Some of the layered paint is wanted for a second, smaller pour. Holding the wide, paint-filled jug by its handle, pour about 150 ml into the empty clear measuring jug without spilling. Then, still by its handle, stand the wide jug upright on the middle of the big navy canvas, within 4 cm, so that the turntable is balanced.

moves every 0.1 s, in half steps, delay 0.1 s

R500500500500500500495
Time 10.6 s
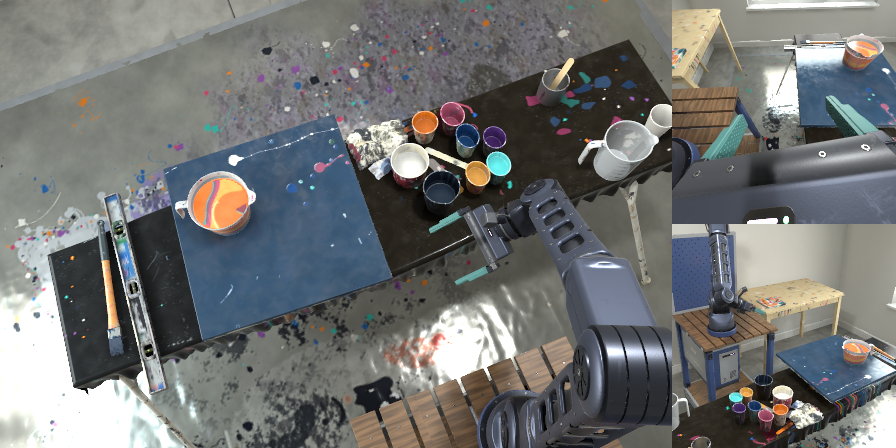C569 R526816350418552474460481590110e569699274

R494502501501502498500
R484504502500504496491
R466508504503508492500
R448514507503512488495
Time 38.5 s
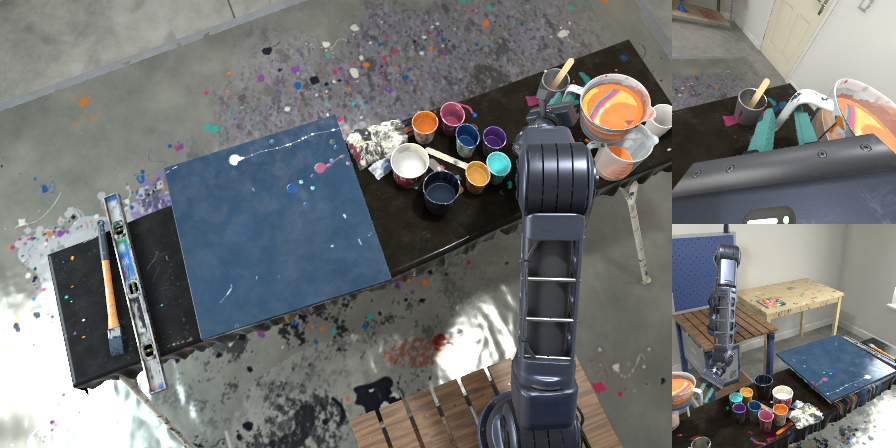C569 R615861470551535579575438479026e565736356

Re487502501
Re487502501
Re487502501
Re487502501
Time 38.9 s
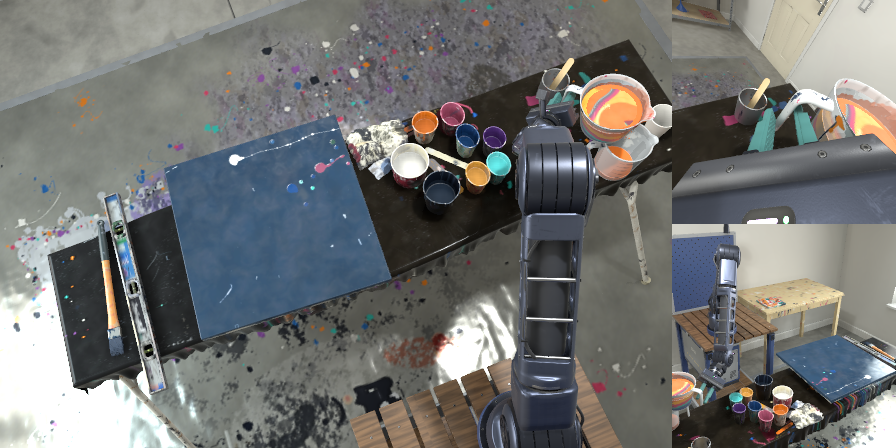C569 R615861470551535579575438479026e565736356

R501496498497500491500e487502501
Re487502501
Re487502501
R501494498e488500500
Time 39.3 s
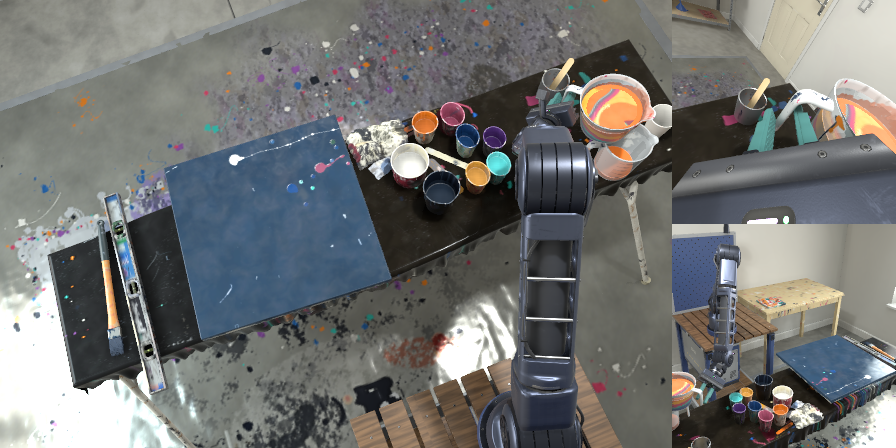C569 R615861470551535579575437479026e565737356

Re488500500
Re488500500
Re488500500
Re487500501
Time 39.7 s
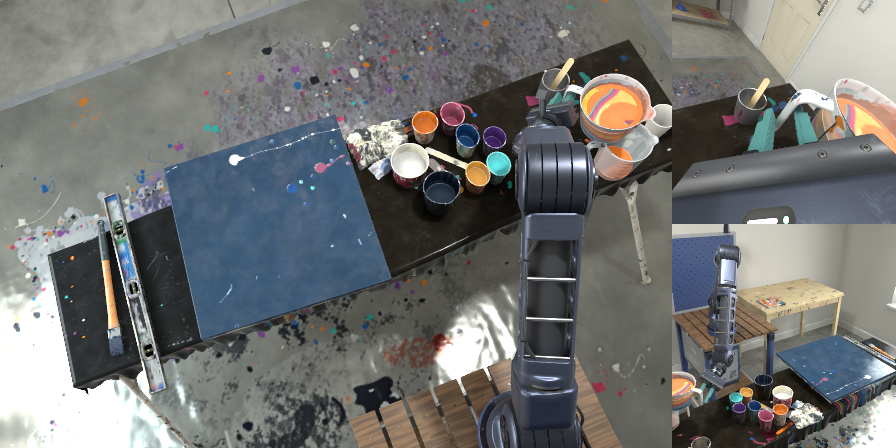C569 R615861470551535579575437479026e565737356

Re487500501
Re487500501
Re487500501
Re488500500
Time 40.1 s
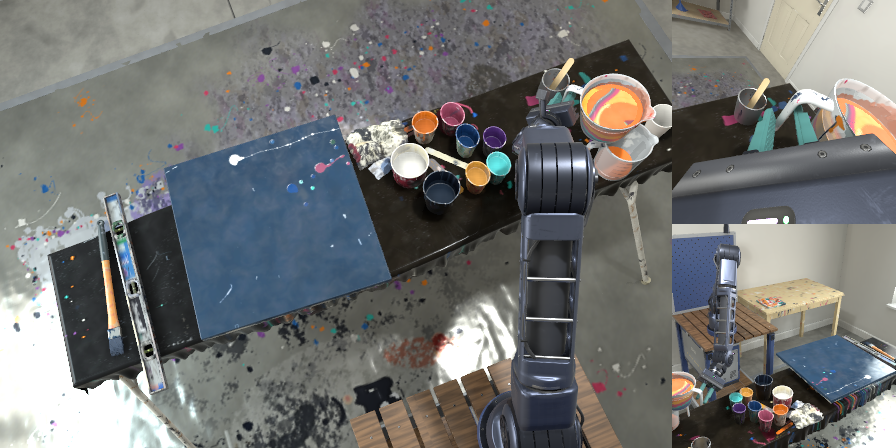C569 R615861470551535579575437479026e565737356

R498494499e488500500
R491492499e487498499
R481490500497498493500e482496495
R466486502497496493500e478494490
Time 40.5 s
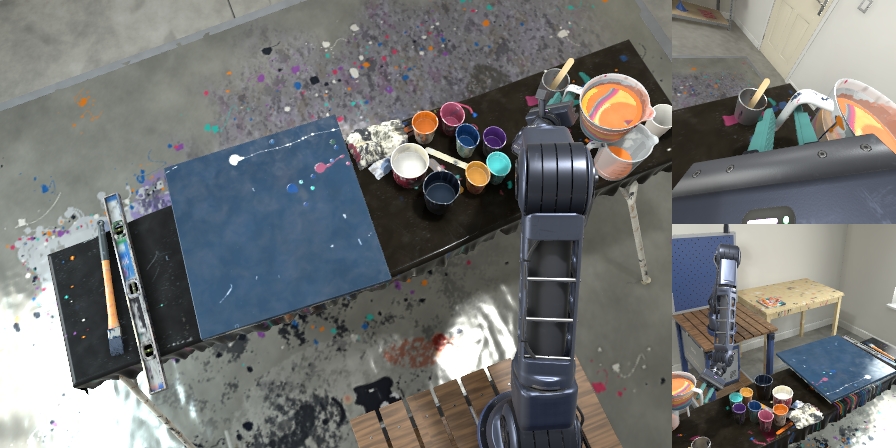C569 R614860470551535579575438479026e565736356

R450482504498492496500e474490488
R431476508499490497500e470486483
R412472508499488497500e466482478
R394470503499488497500e460480474
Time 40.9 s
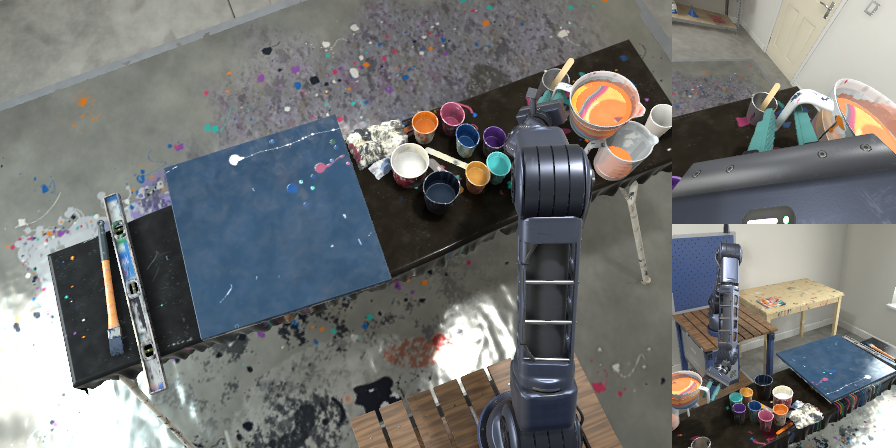C569 R604858472546536581578440482026e562734354

R380470494500486496500e455478471
R374476486500484496500e453478470
R370482473500482496500e454480468
R366486464499482494500e452480467
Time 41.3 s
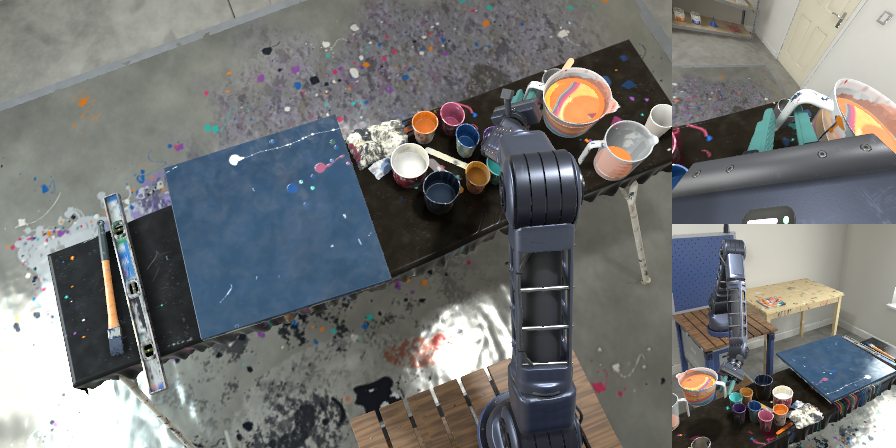C569 R587855471540535585580442487026e558731350

R361492454497484493500e451480466
R363496447497484493500e448482466
R360498444498482492500e448484466
R360498444498482492500e447486468
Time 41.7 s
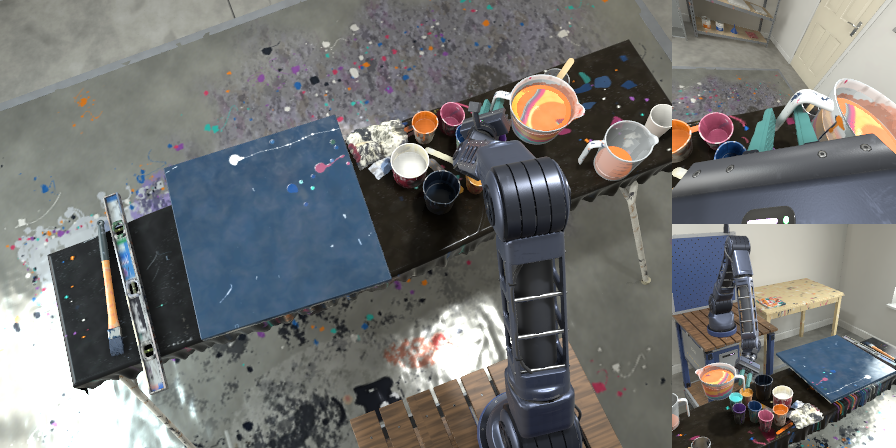C569 R562854462530536588582443495026e549727343

R361498442498482492500e448488469
R359498442498482492500e448490469
R360498441500482493500e447492471
R359498442498482492500e446494473
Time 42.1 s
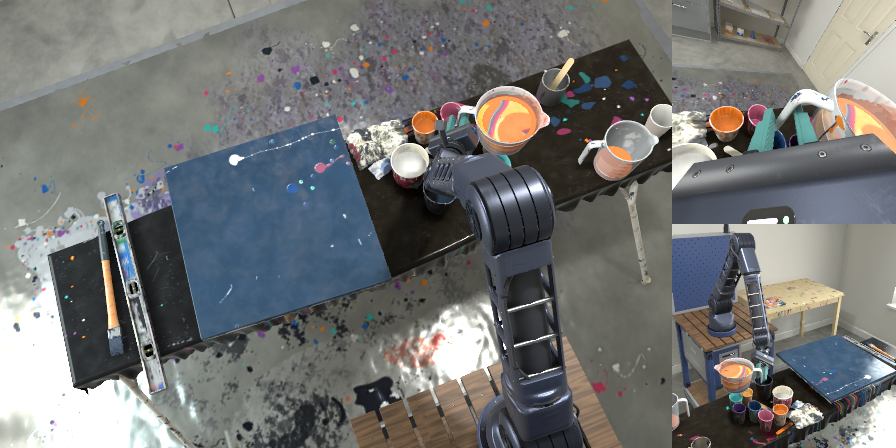C569 R539854453522536591582442503026e542725338

R360500441498482492500e446496473
R360498441498482492500e448498474
R360498441500482493500e447500475
R360498441500482493500e447502475
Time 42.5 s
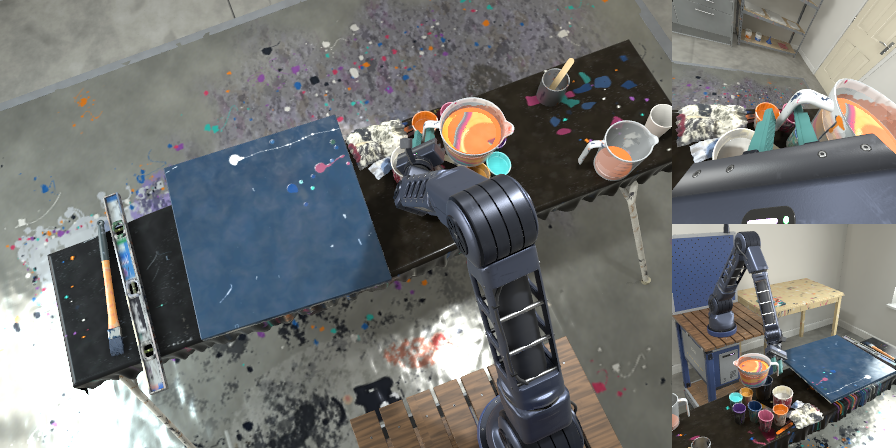C569 R519855445514536592581443510026e537724335

R361498442500482493500e446504477
R360498441501482491500e446506477
R360498441501484491500e445508479
R360500441500484493500e443508478
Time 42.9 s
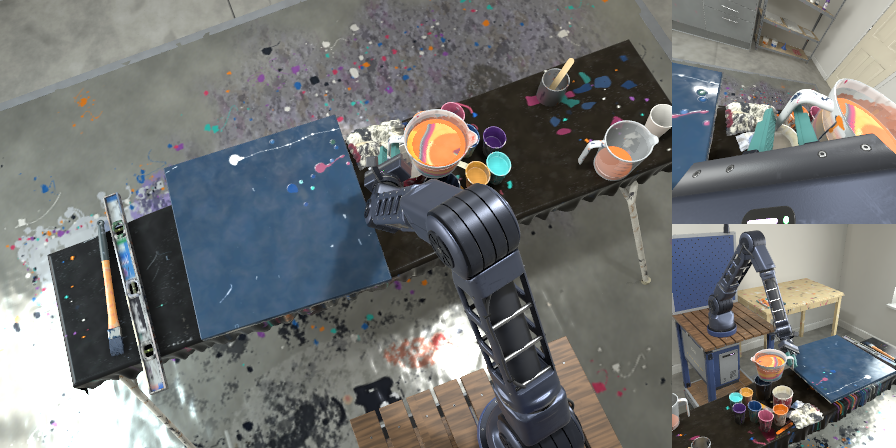C569 R497855436506536593580443517026e529724331

R360498441500482493500e443510478
R361498442500482493500e445512479
R360498441501482491500e444514480
R361498439501482491500e443516482
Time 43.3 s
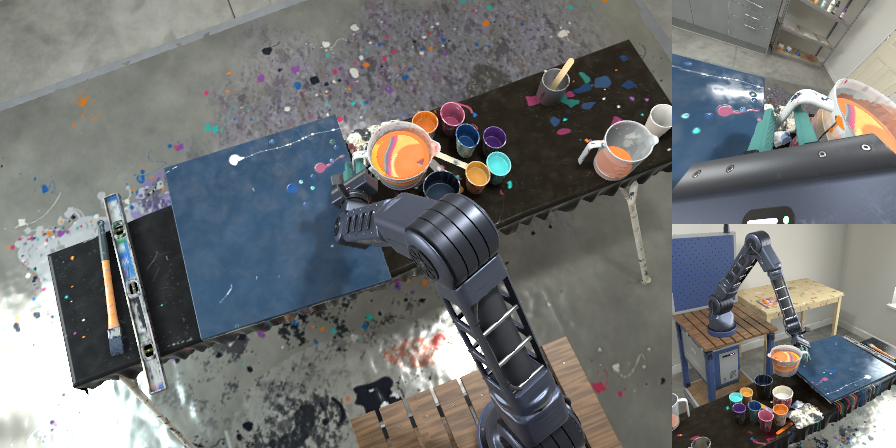C569 R474856426497537593579443525026e521725328

R361498439501482491500e441518481
R361498439501482491500e441518481
R360498441501482491500e441522481
R359498438502482494500e440524483
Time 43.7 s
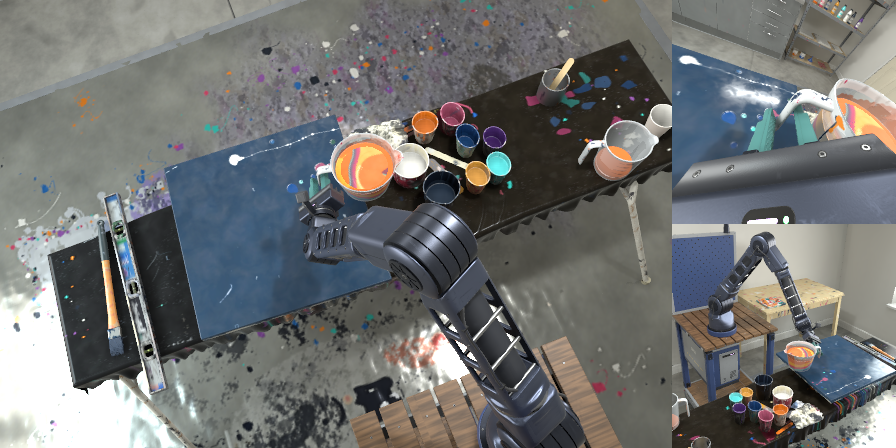C569 R451856417489537592576443532026e513728325

R361498439502482494500e440524483
R364500441503484492500e439528484
R366504442503484492500e436532485
R369510445503484492500e434536488
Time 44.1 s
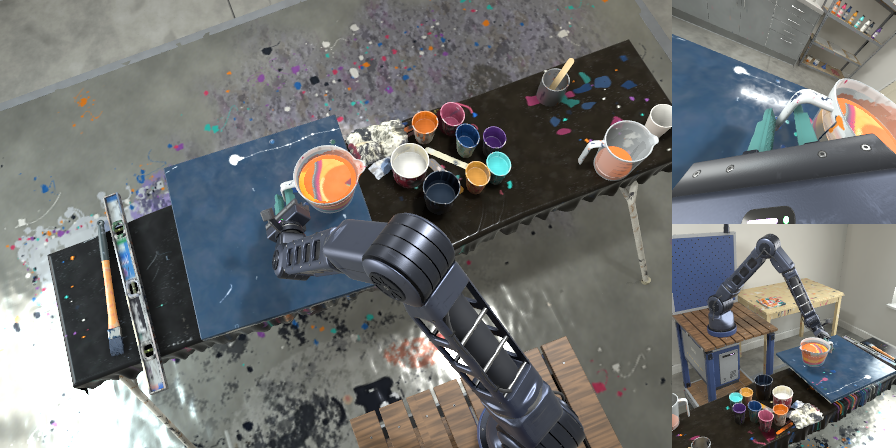C569 R429857407480538590572444539026e505731323

R375516446503484492500e433540490
R379524448503486492500e431546493
R387528451503488492500e431550493
R399534457503490492500e431552496
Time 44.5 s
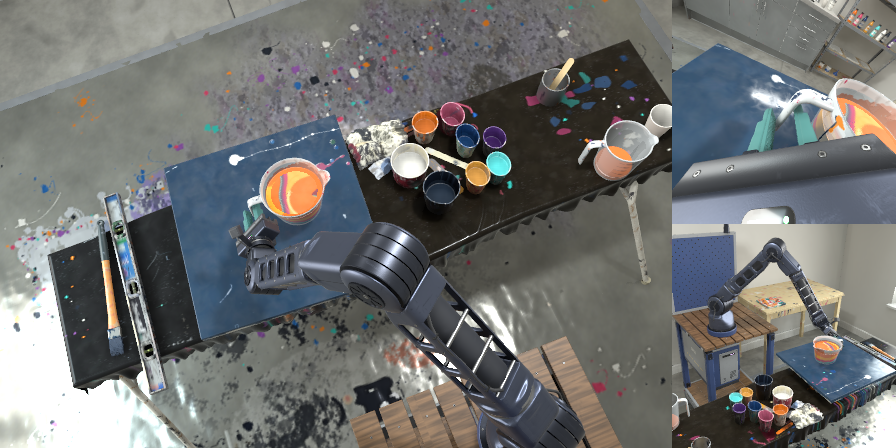C569 R408861399473538588569444545026e496737322

R414534464504492493500e437552498
R433534471504494493500e444548498
R449532476e452542497
R466528483503496492500e463534498
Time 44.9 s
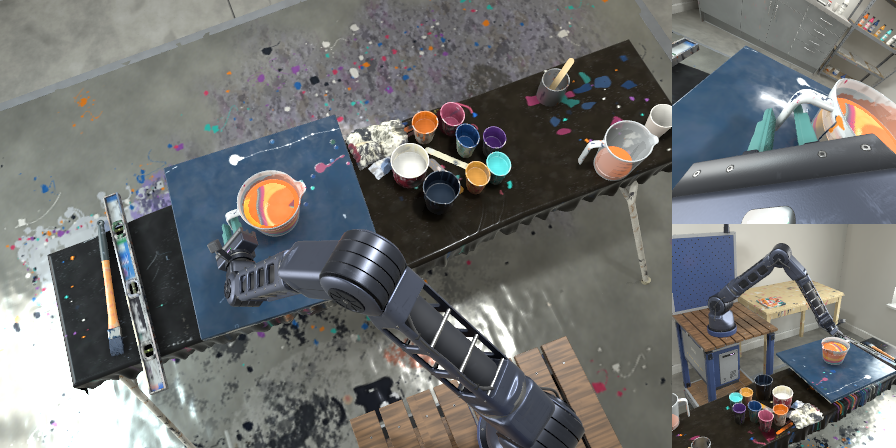C569 R394867393469538587567444548026e487744322

R480524490e469528499
R492516495e477522499
R497512498e482518498
R501506498507500493500e485514497
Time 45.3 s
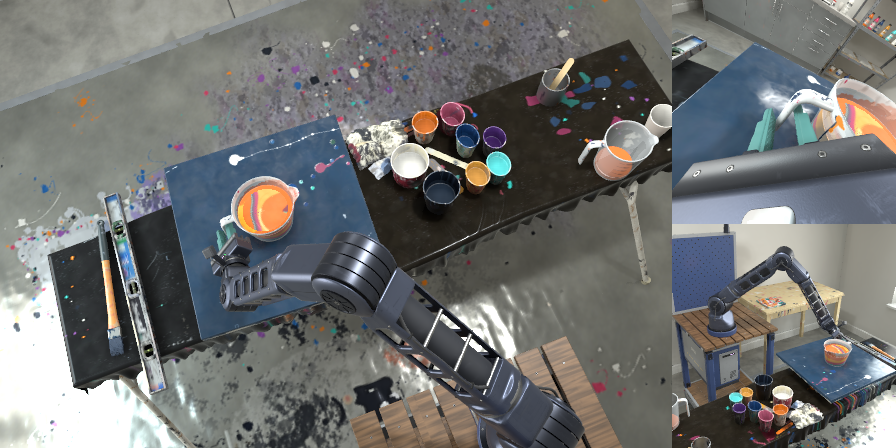C569 R391871392468538587566444549026e483748323

R501504498e489510498
Re494506498
hold
hold
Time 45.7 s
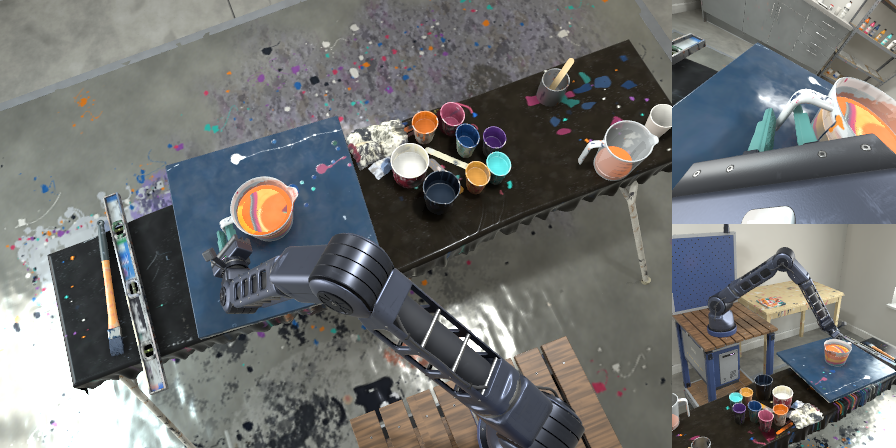C569 R391872392468536588566442548025e481750323

hold
R501496498498500492500
hold
hold
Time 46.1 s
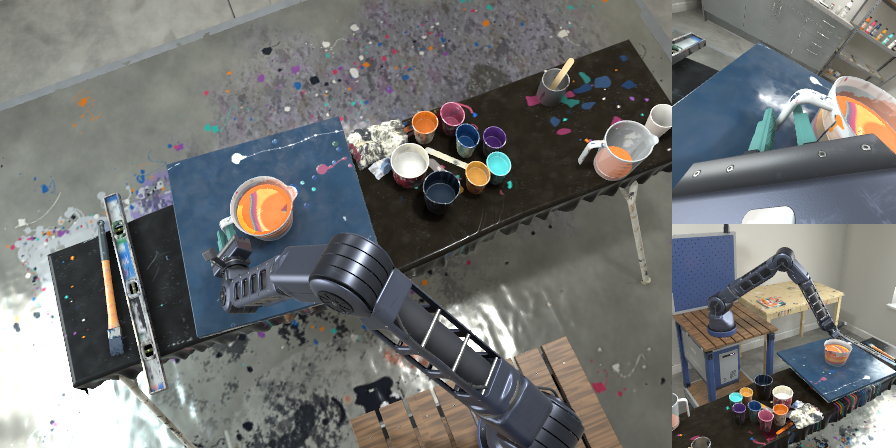C569 R390872392468537587566442549025e481750323

hold
R500496500504500493500
R501496498498500492500
hold
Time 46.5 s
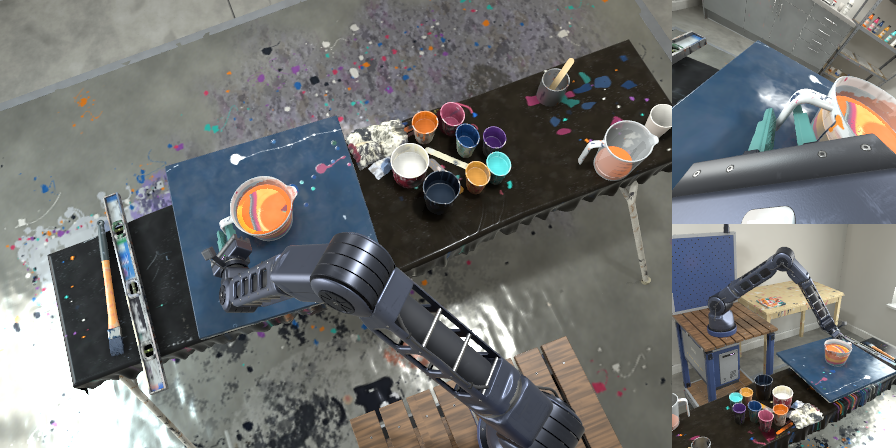C569 R390872391468538587565443549025e482749323

hold
hold
hold
hold
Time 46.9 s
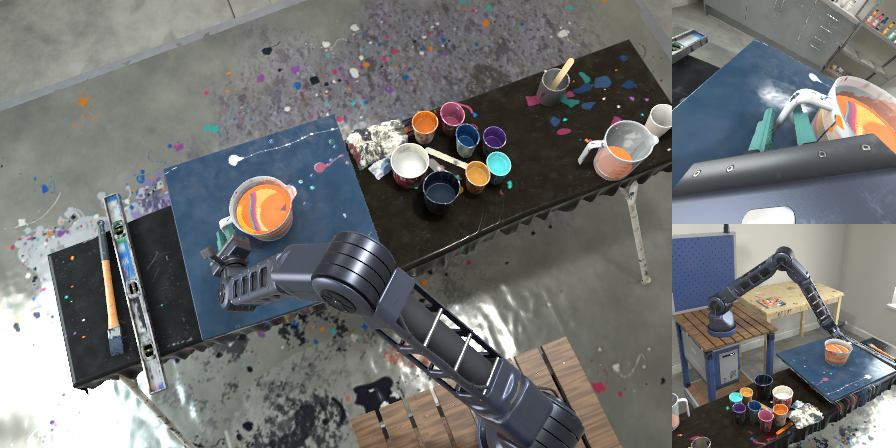C569 R390872391468540586565443551025e482749323

R502500501504500500520
hold
hold
R500500500502500497500
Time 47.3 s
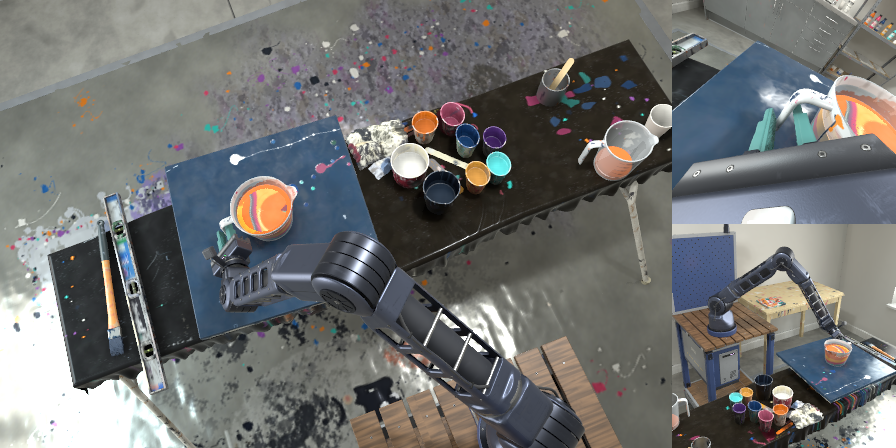C569 R390872391468538586567444550024e482749323

hold
hold
R500500500501500498500
R502500497503500502500
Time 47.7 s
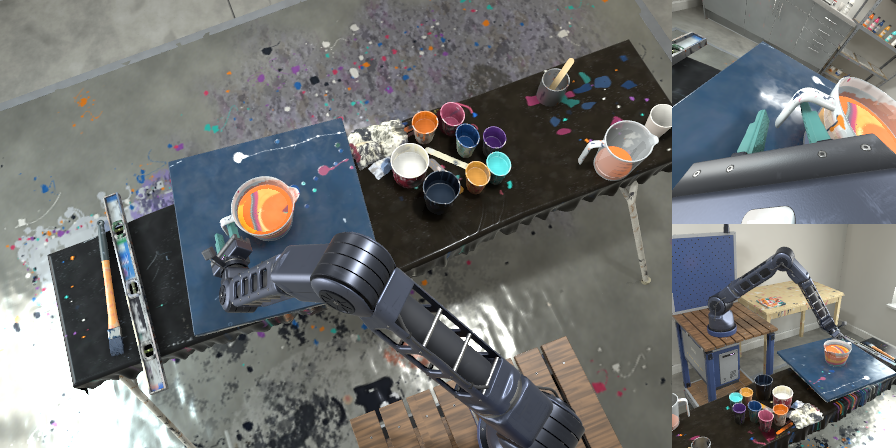C569 R390872391468538587566443549045e482749323

R505498492507500504500
R510494480
R513488468
R518482454
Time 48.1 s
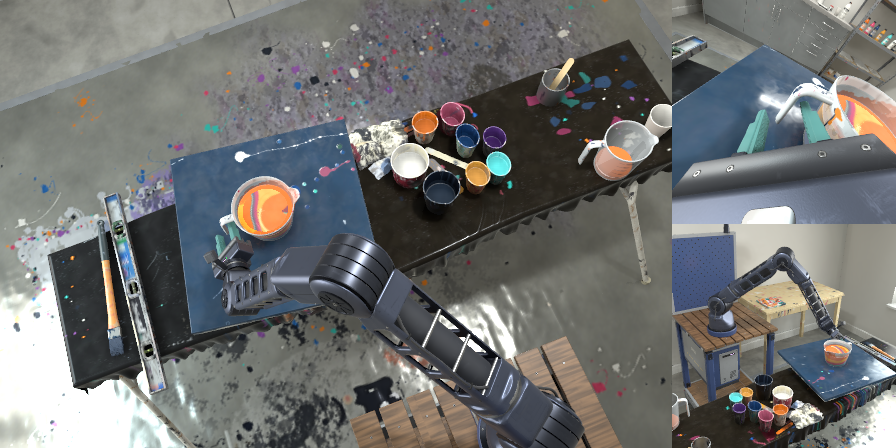C569 R391872390467535588567443548045e482749322

R520476446500500500504
R523468439
R525458435500500500534
R525448431
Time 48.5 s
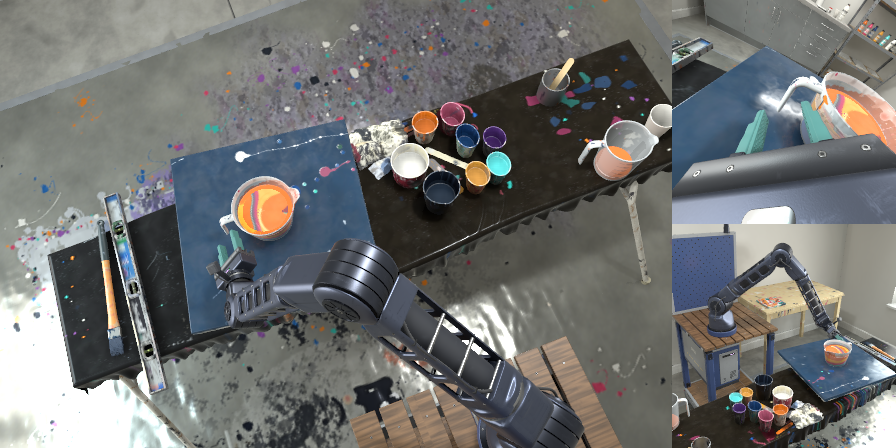C569 R395868381467535588567443548058e483745318

R525442431500500500540
R523438434500500500531
R521436442
R519438453
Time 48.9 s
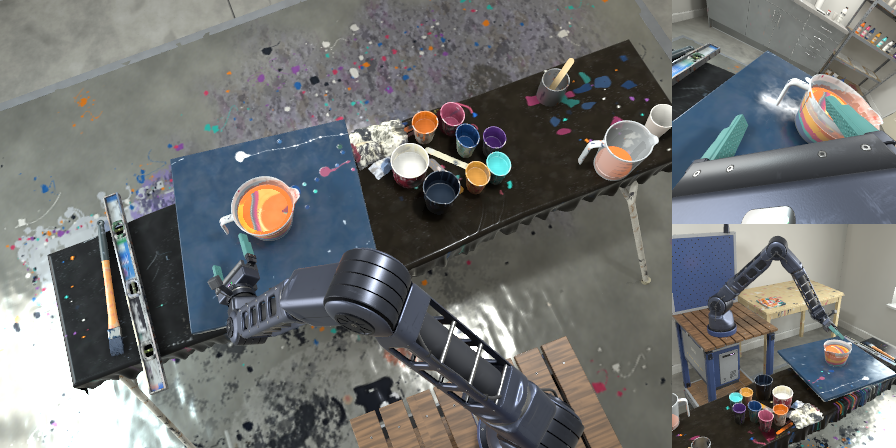C569 R399857369467535588567443548110e490734310

R515446462
R511458472
R506470480
hold
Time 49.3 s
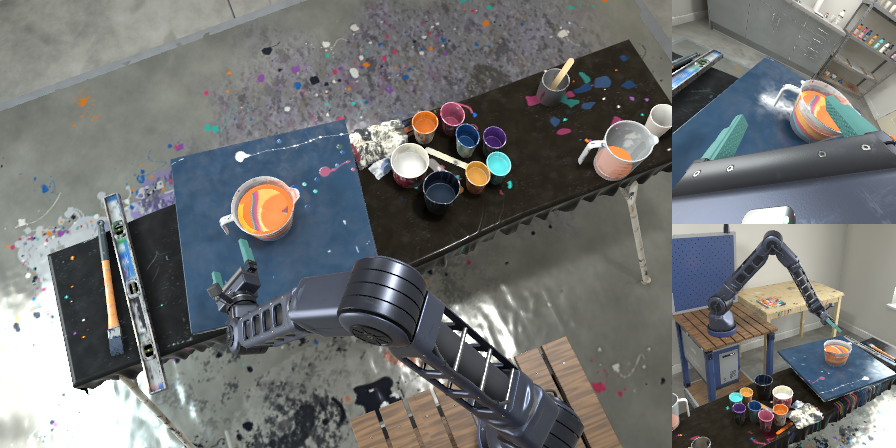C569 R401850364467535588567443548110e494730306

hold
hold
R500498500
hold
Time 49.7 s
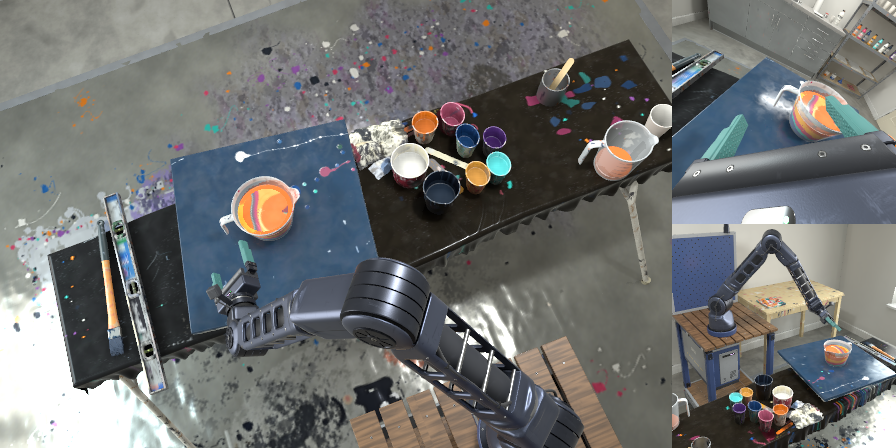C569 R401849363467535588567443548110e496728305

hold
hold
hold
R499500502
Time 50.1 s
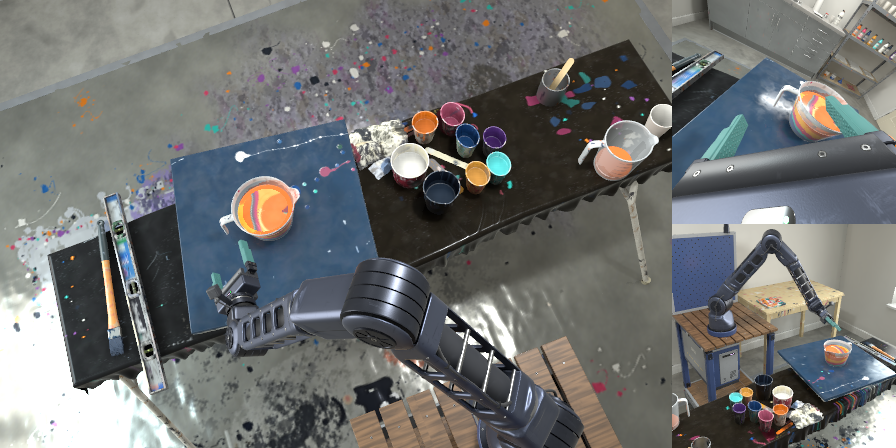C569 R401849363467535588567443548110e496728305

hold
hold
hold
hold
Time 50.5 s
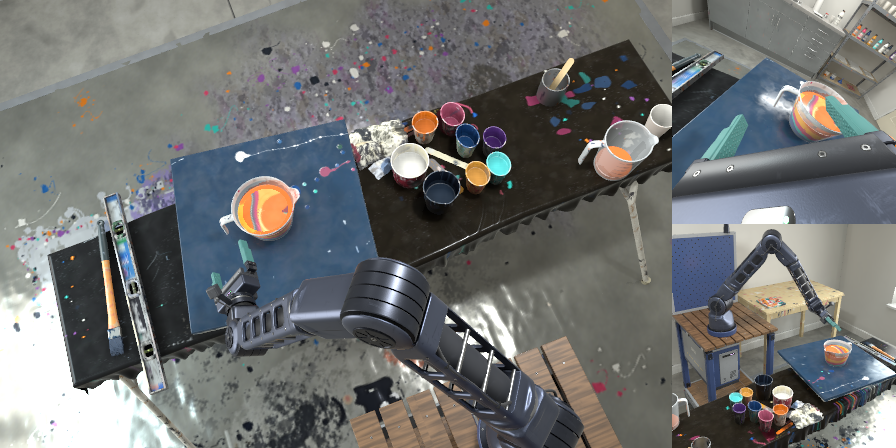C569 R401849363467535588567443548110e496728305

hold
hold
hold
hold
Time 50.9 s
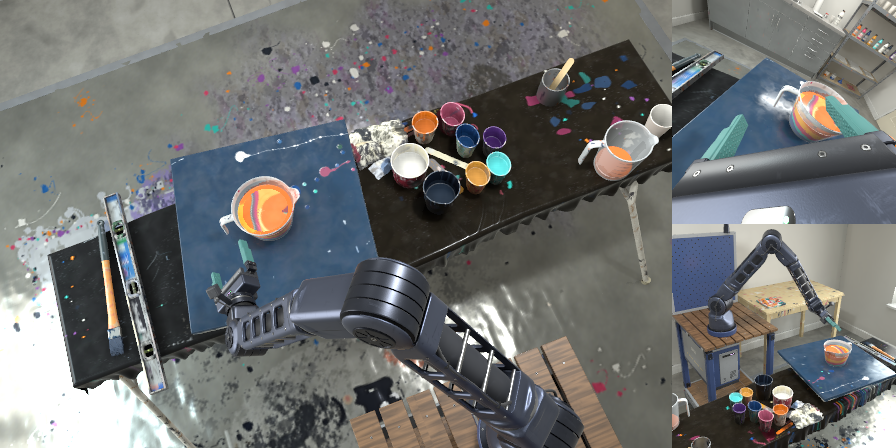C569 R401849363467535588567443548110e496728305

hold
hold
hold
hold
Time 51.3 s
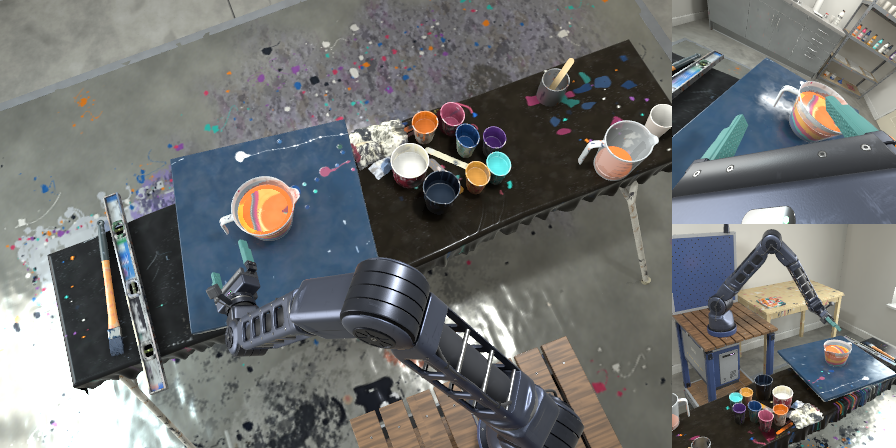C569 R401849363467535588567443548110e496728305

hold
hold
hold
hold
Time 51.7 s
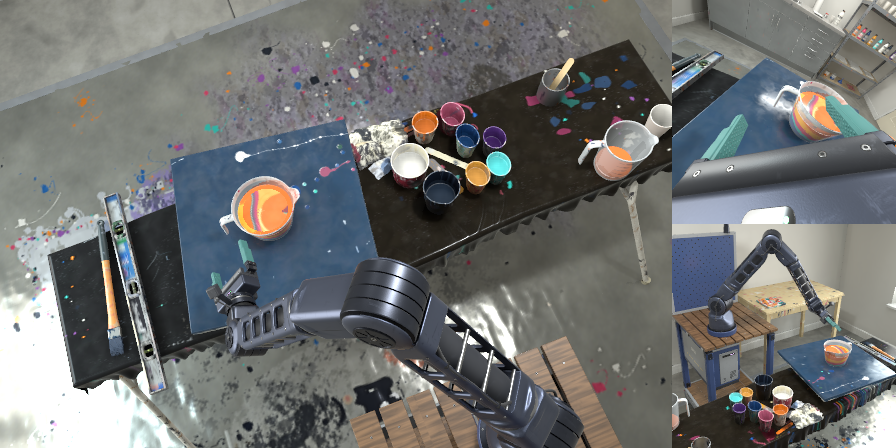C569 R401849363467535588567443548110e496728305

done
